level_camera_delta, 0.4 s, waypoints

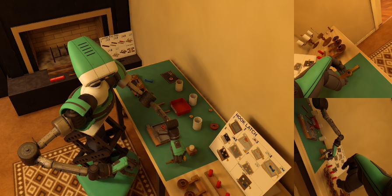R -93 1206 765, 76 65 -10, 54 -53 65, 20, tips 15 22 124, 15 71 125, 6 43 74, -10 40 66, -21 40 59. L 133 1333 912, 0 100 -1, -36 1 93, 11, tips 15 -34 124, 24 -60 125, 6 -60 125, -10 -40 61, -21 -40 55. Base. Camera 1389, -2 68 74, 100 3 0

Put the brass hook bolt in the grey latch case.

R500500501500500500501t500500500i500500500m500500499r500500500l499500499 L492468557499559499489t502478491i498512496m499510495r500499496l500500497 B500500500
